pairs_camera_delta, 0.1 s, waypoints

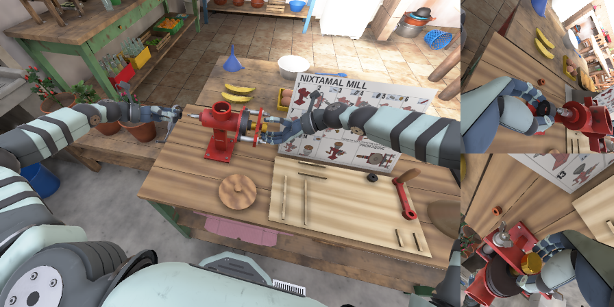R 116 -87 592, -97 -19 14, 0 59 81, 45, tips 13 10 105, 18 68 105, 3 68 105, -10 68 102. L -187 -135 629, 97 18 -13, -17 24 -96, 21, tips 13 -21 104, 21 -55 105, 5 -54 105, -9 -36 46. Base. Camera 606, 0 -57 -82

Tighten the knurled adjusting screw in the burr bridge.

R: position x=+0 y=+0 z=-2 rotation rx=+31.6 ry=+5.7 rz=-4.6 grip=+1 thumb thumb_x=+0 thumb_y=+0 thumb_z=+0 index index_x=+0 index_y=+0 index_z=+0 middle middle_x=+0 middle_y=+1 middle_z=+0 ring ring_x=+0 ring_y=+1 ring_z=+0 | L: position x=+0 y=+0 z=-1 rotation rx=+0.2 ry=-0.3 rz=+0.2 grip=-15 thumb thumb_x=+2 thumb_y=-17 thumb_z=-5 index index_x=-2 index_y=+9 index_z=-3 middle middle_x=+0 middle_y=+7 middle_z=-3 ring ring_x=+0 ring_y=+1 ring_z=+1 | base forward=+0 left=+0 turn_left=+0.0
